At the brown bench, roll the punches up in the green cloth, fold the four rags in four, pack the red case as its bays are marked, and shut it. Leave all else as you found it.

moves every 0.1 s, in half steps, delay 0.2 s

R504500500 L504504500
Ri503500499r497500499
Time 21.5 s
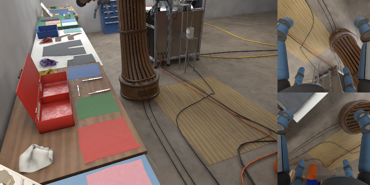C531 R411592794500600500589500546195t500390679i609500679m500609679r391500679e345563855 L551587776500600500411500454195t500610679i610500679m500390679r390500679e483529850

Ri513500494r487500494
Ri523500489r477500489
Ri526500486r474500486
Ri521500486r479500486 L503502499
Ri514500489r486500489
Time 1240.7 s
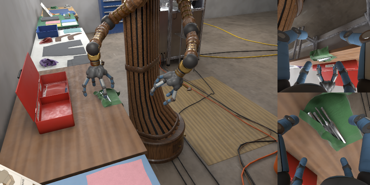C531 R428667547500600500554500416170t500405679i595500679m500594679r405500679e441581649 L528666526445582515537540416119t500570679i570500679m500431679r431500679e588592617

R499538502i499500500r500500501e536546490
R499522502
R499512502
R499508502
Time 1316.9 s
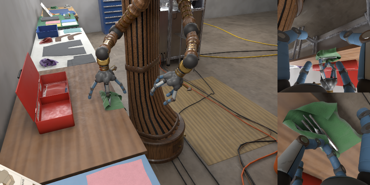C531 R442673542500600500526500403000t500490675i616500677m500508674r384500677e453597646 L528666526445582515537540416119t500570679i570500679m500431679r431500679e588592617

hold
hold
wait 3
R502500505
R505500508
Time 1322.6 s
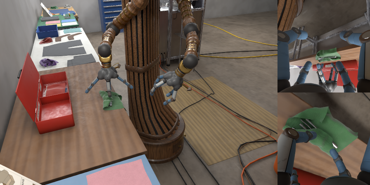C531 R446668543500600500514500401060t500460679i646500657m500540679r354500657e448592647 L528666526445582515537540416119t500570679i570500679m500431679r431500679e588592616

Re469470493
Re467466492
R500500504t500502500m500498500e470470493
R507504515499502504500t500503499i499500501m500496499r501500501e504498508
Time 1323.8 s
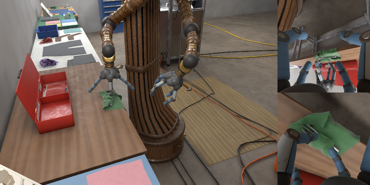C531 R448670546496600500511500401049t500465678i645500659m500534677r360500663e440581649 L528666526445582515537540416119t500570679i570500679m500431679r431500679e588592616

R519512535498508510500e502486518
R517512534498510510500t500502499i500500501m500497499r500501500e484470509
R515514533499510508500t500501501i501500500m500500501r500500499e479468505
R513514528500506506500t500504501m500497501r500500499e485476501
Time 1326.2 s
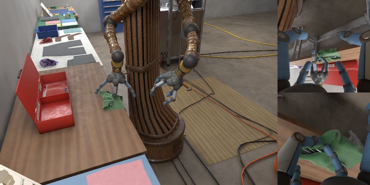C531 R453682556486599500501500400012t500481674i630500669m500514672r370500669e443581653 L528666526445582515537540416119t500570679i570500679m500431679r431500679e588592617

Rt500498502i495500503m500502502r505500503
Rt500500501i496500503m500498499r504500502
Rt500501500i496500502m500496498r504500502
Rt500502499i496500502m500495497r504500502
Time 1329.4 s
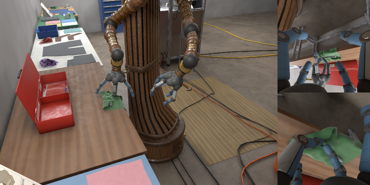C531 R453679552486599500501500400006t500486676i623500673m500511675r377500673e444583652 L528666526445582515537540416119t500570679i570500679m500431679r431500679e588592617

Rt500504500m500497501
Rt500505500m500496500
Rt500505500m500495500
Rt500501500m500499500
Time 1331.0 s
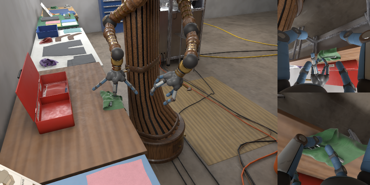C531 R453678554486599500501500400020t500480679i646500657m500519678r354500658e442580653 L528666526445582515537540416119t500570679i570500679m500431679r431500679e588592616

R499498508t500495500m500507500
Rt500492500m500509500
R500502504t500492500
R500506504t500495500
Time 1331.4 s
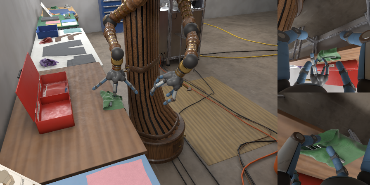C531 R453678555486599500501500400031t500474679i646500657m500525678r354500658e442579654 L528666526445582515537540416119t500570679i570500679m500431679r431500679e588592616

R500508504
R499510502
R500510500
R502510501
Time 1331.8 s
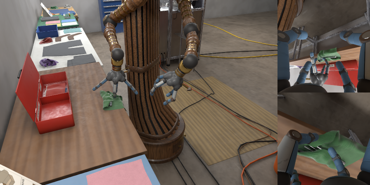C531 R453680556486599500501500400044t500468679i646500657m500532678r354500658e443580654 L528666526445582515537540416119t500570679i570500679m500431679r431500679e588592616

R501508503
R501508503t500501500
R500508500t500503499i500500501m500497499
R501506498t500507497i495500505m500489495r503500503
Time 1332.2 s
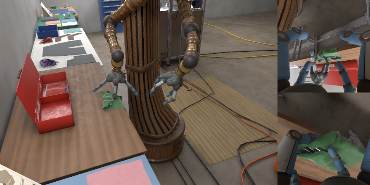C531 R453682556486599500501500400044t500468678i646500657m500532678r354500658e443581654 L528666526445582515537540416119t500570679i570500679m500431679r431500679e588592616

R500506496t500514494i493500506m500480491r506500505
R500506494t500517492i491500508m500476487r509500508
R500502496i492500507r508500506
R501498498t500508497i492500506m500489495r508500506
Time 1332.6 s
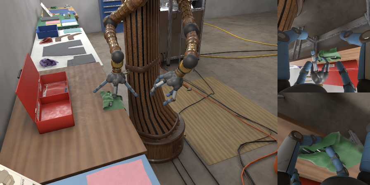C531 R453683555486599500501500400019t500479674i641500662m500518672r358500661e443581653 L528666526445582515537540416119t500570679i570500679m500431679r431500679e588592616

Rt500501501i492500505m501499501r508500506
Rt500495504i494500504m501506506r508500505
Rt500494505i498500501m501509508r508500505
Rt500497505i503500498m500507507r504500503
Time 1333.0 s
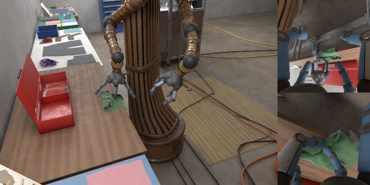C531 R453683554486599500501500400002t500487672i628500672m500508668r368500669e443582652 L528666526445582515537540416119t500570679i570500679m500431679r431500679e588592617

Ri507500495r502500501
Rt500501503i510500493m500499502r498500498
Rt500501501i508500495r495500496
R498502499t500498501m500501501r492500495
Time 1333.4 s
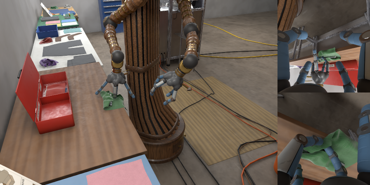C531 R453682554486599500501500400011t500485676i626500673m500516676r374500673e443582652 L528666526445582515537540416119t500570679i570500679m500431679r431500679e588592616

R499504497t500494502i511500492m500504501r482500487
R499504497t500492503i514500488m500507503r486500490e507514494
R499504497t500494503m500505503r485500487e515520499
R499504497t500495503i509500492m500505503e513516499
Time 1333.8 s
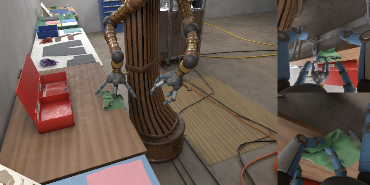C531 R453682554486599500501500400011t500485676i636500666m500516676r366500668e443582652 L528666526445582515537540416119t500570679i570500679m500431679r431500679e588592616

R499504497t500498503i507500494m500502503r493500494
R500506496t500500501i505500495m500498499
Rt500507496i499500500m500489494r499500499
R498508495t500514492i494500505m500481488r505500504
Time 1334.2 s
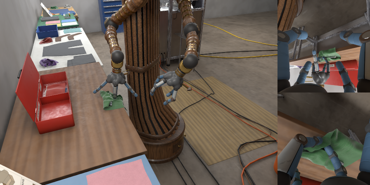C531 R453682553486599500501500400015t500482678i644500660m500517678r358500661e445584652 L528666526445582515537540416119t500570679i570500679m500431679r431500679e588592616

Rt500514492i492500506m500481488r509500507
R501500498t500511494i492500506m500484490r508500506
Rt500511493i492500506m500483489r508500506
R501500498i492500505r508500505
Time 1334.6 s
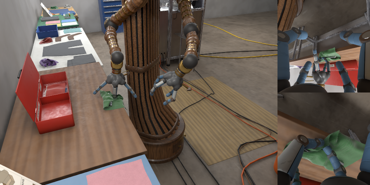C531 R453683552486599500501500400000t500489674i638500664m500508673r362500664e445585651 L528666526445582515537540416119t500570679i570500679m500431679r431500679e588592616

Rt500512493i492500505m500483488r508500505
R501502498i492500505r508500505
R501500496i492500505r508500505
Ri491500505r507500504e508512496
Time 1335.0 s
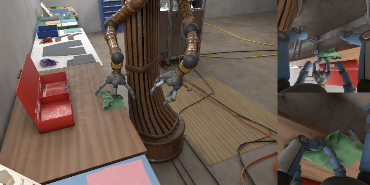C531 R453682551486599500501500400000t500489675i628500670m500508673r372500671e445585651 L528666526445582515537540416119t500570679i570500679m500431679r431500679e588592616

R501502498e517520500
Ri495500502m500482488e513516499
R501502498i496500501r502500501
R501502498i497500501r502500501
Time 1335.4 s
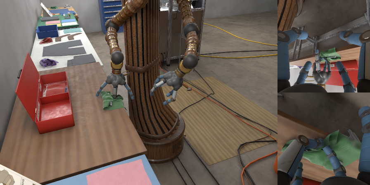C531 R453682551486599500501500400000t500489675i619500676m500508673r379500675e446587651 L528666526445582515537540416119t500570679i570500679m500431679r431500679e588592616

R501502498
Rr502500500
R500500500
Rr502500501
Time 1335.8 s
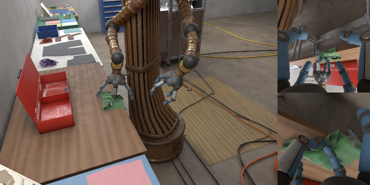C531 R453682550486599500501500400000t500489675i616500677m500508674r381500676e447588650 L528666526445582515537540416119t500570679i570500679m500431679r431500679e588592616

Rr502500501
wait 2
R501494503
R502488505
R502484505t500513492e490488498
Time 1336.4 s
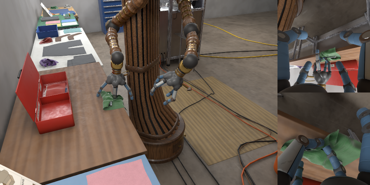C531 R453682550486599500501500400000t500489675i615500677m500508674r385500677e447588650 L528666526445582515537540416119t500570679i570500679m500431679r431500679e588592616

R504484506t500508496i499500501m500489493r501500500e482482496
R504486508t500502499m500496498e485484494
R504486506
R502484505t500503499
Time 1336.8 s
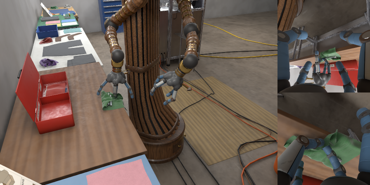C531 R454679551486599500501500400000t500489676i615500677m500508674r385500677e445585651 L528666526445582515537540416119t500570679i570500679m500431679r431500679e588592616

R502486507t500503498r499500500
R502488511504500500500t500504498i501500499e503506497
R504488517511500500500m500495498e507514494
R503488520513500500500e502512490
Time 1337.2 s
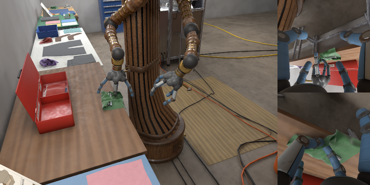C531 R454677552486599500501500400000t500488676i615500678m500508674r385500677e444583652 L528666526445582515537540416119t500570679i570500679m500431679r431500679e588592616

R503490520513500500500
R503490520513500500500m500495497e500508489
R501488520511500500500t500505498e509514493
R501488520511502500500e513518494
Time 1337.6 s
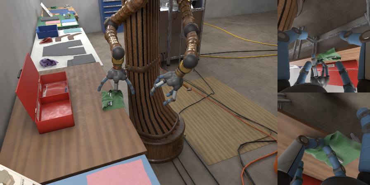C531 R455674556486599509501509400000t500488676i615500677m500508675r385500677e444585651 L528666526445582515537540416119t500570679i570500679m500431679r431500679e588592616

R503490520511502500500e512520492
R501494513508500501500t500505497m500493496e505514491
Rm500494497
R499500502
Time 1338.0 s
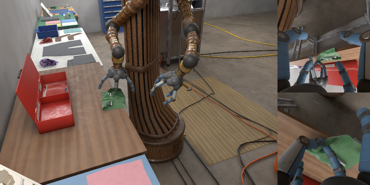C531 R455672560486598516500516401000t500489676i616500677m500508675r385500677e447588650 L528666526445582515537540416119t500570679i570500679m500431679r431500679e588592617

hold
hold
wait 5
R500502522511500500500
R501504539523500500500
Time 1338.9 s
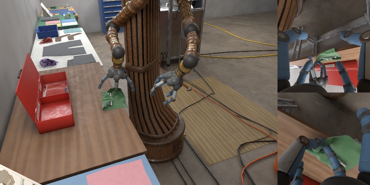C531 R455672560486598517500517402000t500489676i616500677m500508675r385500677e447589650 L528666526445582515537540416119t500570679i570500679m500431679r431500679e588592617

R498506544528500500500
R500508545528500500500t500507496m500491494
R500514547523500500500t500509495m500488493
R502518546519500501500t500505498i499500500m501494497
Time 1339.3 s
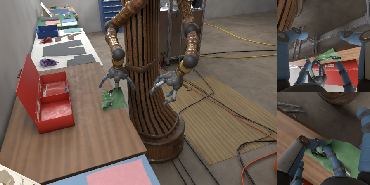C531 R455673567486594530500530405000t500489676i616500677m500508675r385500677e445589647 L528666526445582515537540416119t500570679i570500679m500431679r431500679e588592617

R501512530513500500500
Rt500505497m501493496
Ri501500500
hold
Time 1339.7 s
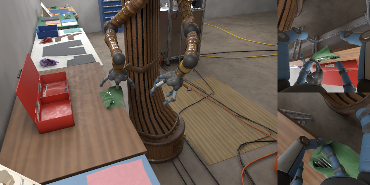C531 R455676576486589543500543410000t500489677i615500677m499508675r385500677e444589645 L528666526445582515537540416119t500570679i570500679m500431679r431500679e588592617

hold
hold
hold
hold
